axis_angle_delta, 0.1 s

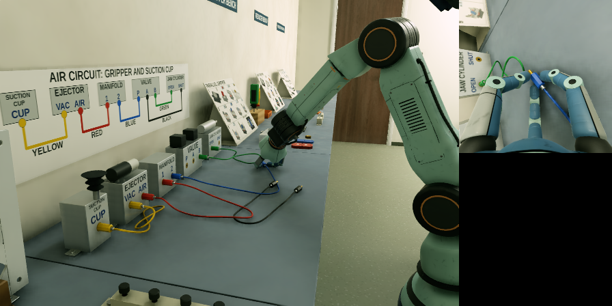R 468 -339 18, 39 -65 -65, -33 56 -76, 20, tips 0 -18 146, 16 7 146, -16 7 146. Base. Camera 234 851 371, 28 -92 -26, -96 -29 0

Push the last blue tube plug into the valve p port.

position: 0.0 -0.1 -0.3; rotation: 0.44 0.87 -0.21 0.2; gripper: 0.3; thumb: 0.0 0.7 -0.3; index: -1.1 -0.4 -0.5; middle: 1.1 -0.4 -0.5
base: 0.0 0.0 0.0
